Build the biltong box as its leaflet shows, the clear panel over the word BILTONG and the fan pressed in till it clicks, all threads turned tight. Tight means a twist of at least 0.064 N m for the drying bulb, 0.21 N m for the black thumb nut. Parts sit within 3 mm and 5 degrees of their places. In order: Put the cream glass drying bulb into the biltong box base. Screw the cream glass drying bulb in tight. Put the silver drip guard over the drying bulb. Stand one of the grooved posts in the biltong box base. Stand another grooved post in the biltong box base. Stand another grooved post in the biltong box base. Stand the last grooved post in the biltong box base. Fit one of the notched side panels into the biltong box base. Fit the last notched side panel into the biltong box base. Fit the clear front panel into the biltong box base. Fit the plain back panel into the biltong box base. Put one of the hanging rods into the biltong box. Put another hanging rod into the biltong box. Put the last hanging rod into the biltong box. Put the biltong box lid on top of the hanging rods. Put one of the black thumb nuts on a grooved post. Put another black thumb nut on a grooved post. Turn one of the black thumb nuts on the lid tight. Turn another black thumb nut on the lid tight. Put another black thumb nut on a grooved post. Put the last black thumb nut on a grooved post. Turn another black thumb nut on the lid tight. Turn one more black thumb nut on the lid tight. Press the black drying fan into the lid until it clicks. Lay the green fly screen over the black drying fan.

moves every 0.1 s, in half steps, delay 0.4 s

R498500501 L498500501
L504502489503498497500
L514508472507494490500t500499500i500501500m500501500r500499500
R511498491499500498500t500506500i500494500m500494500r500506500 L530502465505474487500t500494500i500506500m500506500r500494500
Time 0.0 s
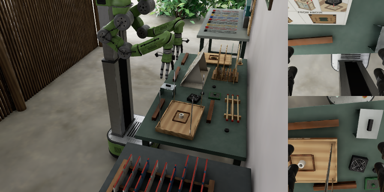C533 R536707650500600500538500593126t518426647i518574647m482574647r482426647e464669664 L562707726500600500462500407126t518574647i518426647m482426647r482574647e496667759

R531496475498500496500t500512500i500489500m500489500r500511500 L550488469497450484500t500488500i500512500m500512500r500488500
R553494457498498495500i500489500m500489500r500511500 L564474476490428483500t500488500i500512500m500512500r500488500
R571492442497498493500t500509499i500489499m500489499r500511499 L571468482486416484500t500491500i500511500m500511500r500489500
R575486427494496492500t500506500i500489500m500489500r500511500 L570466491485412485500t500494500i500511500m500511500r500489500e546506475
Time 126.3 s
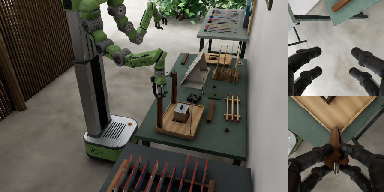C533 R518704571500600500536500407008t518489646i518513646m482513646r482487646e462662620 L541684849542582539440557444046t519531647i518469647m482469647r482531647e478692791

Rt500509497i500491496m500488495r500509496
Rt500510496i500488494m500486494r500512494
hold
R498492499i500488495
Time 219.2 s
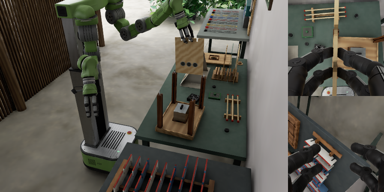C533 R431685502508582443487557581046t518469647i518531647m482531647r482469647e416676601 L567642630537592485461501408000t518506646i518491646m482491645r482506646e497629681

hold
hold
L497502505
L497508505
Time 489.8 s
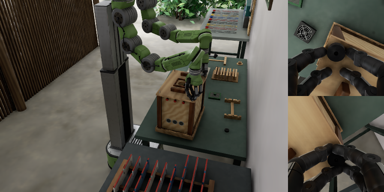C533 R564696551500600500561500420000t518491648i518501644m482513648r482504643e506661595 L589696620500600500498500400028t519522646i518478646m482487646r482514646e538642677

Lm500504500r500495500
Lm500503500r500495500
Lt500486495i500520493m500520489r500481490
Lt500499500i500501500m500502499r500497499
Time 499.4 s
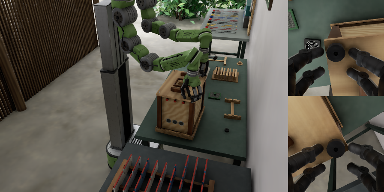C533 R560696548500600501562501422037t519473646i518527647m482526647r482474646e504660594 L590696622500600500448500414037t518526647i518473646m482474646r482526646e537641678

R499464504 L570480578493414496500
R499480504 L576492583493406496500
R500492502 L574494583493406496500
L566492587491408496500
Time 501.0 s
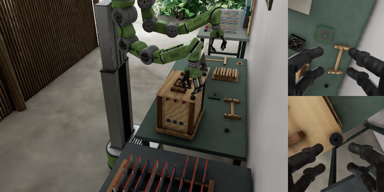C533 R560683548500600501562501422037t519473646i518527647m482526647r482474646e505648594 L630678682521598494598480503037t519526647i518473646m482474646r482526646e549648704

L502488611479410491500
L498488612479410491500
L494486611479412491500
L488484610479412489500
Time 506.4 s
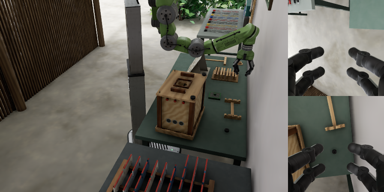C533 R646683596500600500590500456037t519473646i518527647m482526647r482474646e577648614 L574660846522582553469557424037t519526647i518473646m482474646r482526646e539664763

R473588460501404504500t500494502i500509503m500511503r500490503
R475588460504404503500i500508503
R475588460504404503500m500512504
R474586458504404501500t500497501
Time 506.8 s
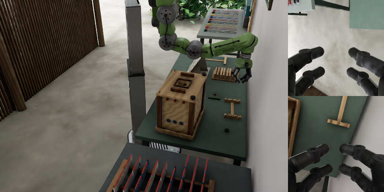C533 R643695591497600499600503498015t519483644i518514643m482512643r482487643e573651613 L574660846522582553469557424037t519526647i518473646m482474646r482526646e539664763

R472588458504402501500
R472590458504402499500
R472590458504404499500
R472590458505404497500
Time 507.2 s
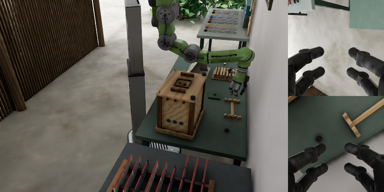C533 R637715582495600498573505568028t519477646i518522646m482522646r482478646e569656611 L574660846522582553469557424037t519526647i518473646m482474646r482526646e539664763

R474590458503404496500
R474590458503406495500
R473584460503410495500
R476568467501428494500
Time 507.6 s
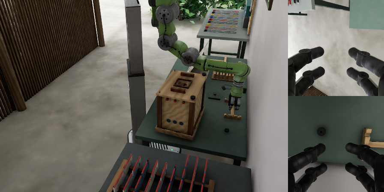C533 R632734574495600499512502599030t519477646i518523647m482523647r482477646e567660609 L573660846522582553469557424037t519526647i518473646m482474646r482526646e539664763

R483548474499448496500
R491524486498472498500
hold
hold
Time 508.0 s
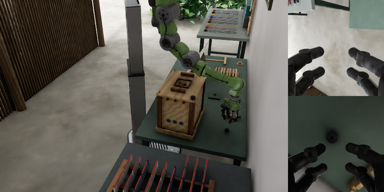C533 R627752566498600501450499586030t519477646i518523647m482523647r482477646e566663604 L574660846522582553469557424037t519526647i518473646m482474646r482526646e539664763

R498500500
R498500500500500498500
hold
hold
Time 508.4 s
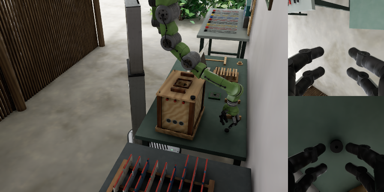C533 R626757563500600500435500576030t519477646i518523647m482523647r482477646e567664602 L574660846522582553469557424037t519526647i518473646m482474646r482526646e539664763

R500498498
hold
R498506500
R496522499
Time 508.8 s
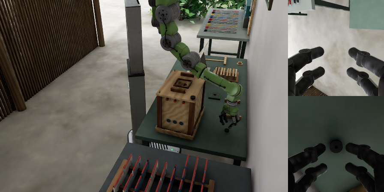C533 R625757563500600500435500576030t519477646i518523647m482523647r482477646e566664603 L574660846522582553469557424037t519526647i518473646m482474646r482526646e539664763

R496536499
R496544499
R496542499
R496536499
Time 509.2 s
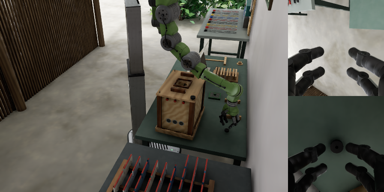C533 R626757563500600500435500576030t519477646i518523647m482523647r482477646e566664602 L574660846522582553469557424037t519526647i518473646m482474646r482526646e539664763

R498524498
hold
R498502500
hold
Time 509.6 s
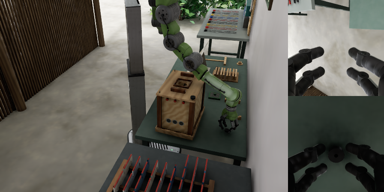C533 R625767563500600500435500576030t519477646i518523647m482523647r482477646e570665600 L574660846522582553469557424037t519526647i518473646m482474646r482526646e539664763

hold
hold
hold
R500500500
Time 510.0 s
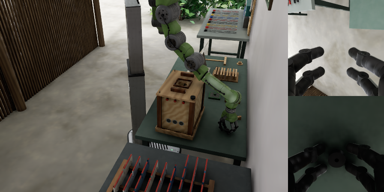C533 R625769563500600500435500576030t519477646i518523647m482523647r482477646e571664599 L574660846522582553469557424037t519526647i518473646m482474646r482526646e539664763

hold
R500498500
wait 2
Rt500502500i500497500m500497500r500502500
Rt500504500i500495500m500495500r500504500
Rt500504500i500495500m500495500
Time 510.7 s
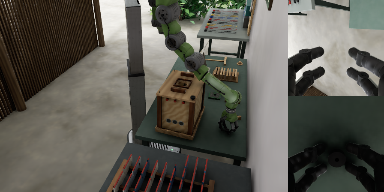C533 R625769563500600500435500576030t519477646i518523647m482523647r482477646e571664599 L574660846522582553469557424037t519526647i518473646m482474646r482526646e539664763

Rt500504500i500495500m500495500r500505500
Rt500504500i500495500m500495500r500504500
Rt500504500i500495500m500495500r500504500
Rt500504500i500495500m500495500r500505500
Rt500504500i500495500m500495500
Rt500504500i500495500m500495500r500505500
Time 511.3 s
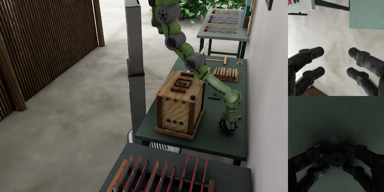C533 R625769563500600500435500576022t519481646i518519647m482519647r482480646e571664599 L574660846522582553469557424037t519526647i518473646m482474646r482526646e539664763

Rt500504500i500494500m500494500r500505500
Rt500504500i500494500m500494500r500505500
Rt500504500i500494500m500494500r500505500
Rt500505500i500499499r500499500
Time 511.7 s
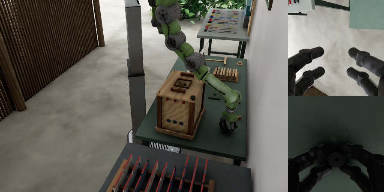C533 R625769563500600500435500576011t519486646i518513647m482513647r482486646e571664599 L574660846522582553469557424037t519526647i518473646m482474646r482526646e539664763

Rt500505500i500500499r500499500
Rt500502499i500496498m500496498r500503499
Rt500503498i500491497m500493496r500508497
R498498500
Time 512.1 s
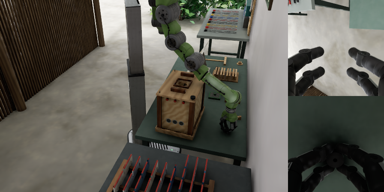C533 R625769563500600500435500576002t519490647i518508647m482507647r482490647e571664599 L574660846522582553469557424037t519526647i518473646m482474646r482526646e539664763

R498484500
R498468500m500494498
R498458500
R498454502
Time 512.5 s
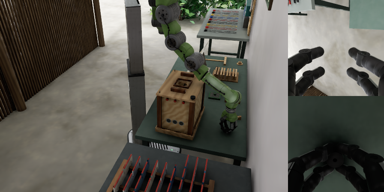C533 R625769563500600500435500576000t519491647i518507647m482505647r482490647e571664599 L574660846522582553469557424037t519526647i518473646m482474646r482526646e539664763

R498456500
R500464500
R500480500
R498492500
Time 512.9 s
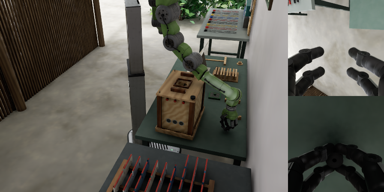C533 R625764563501600500435500576000t519491647i518506647m482505647r482490647e568665601 L574660846522582553469557424037t519526647i518473646m482474646r482526646e539664763

hold
hold
R503482484498500498500
R506460469495500495500
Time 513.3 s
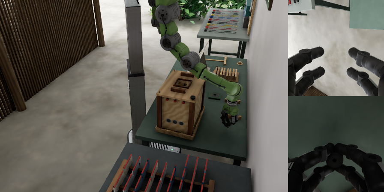C533 R625757563501600500435500576000t519491647i518506647m482505647r482490647e566665603 L574660846522582553469557424037t519526647i518473646m482474646r482526646e539664763

R510438451491502492500
R508426440490502490500
R507414434488502487500
R503412435488502487500
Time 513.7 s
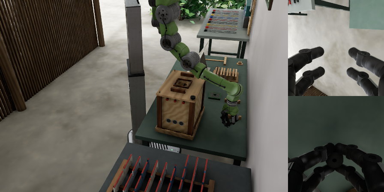C533 R626755562501600500435501576000t519491647i518506647m482505647r482490647e566664603 L574660846522582553469557424037t519526647i518473646m482474646r482526646e539664763

R499408436488502489500
R494408440488504489500
R489406443488504489500
R487404444488504489500e487476493 Le500502500
